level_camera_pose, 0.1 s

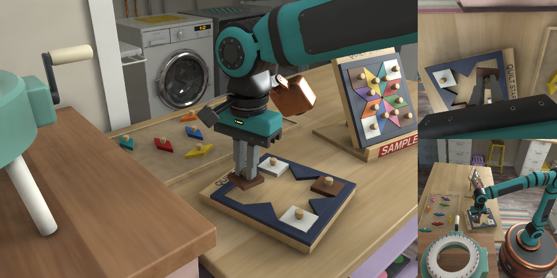R 58 342 531, 0 100 0, -77 0 63, 13. Base. Camera 418, -1 46 89, 100 3 0
R514586383500600500423500563013 B500500500

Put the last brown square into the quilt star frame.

R515586382500600500423500563000
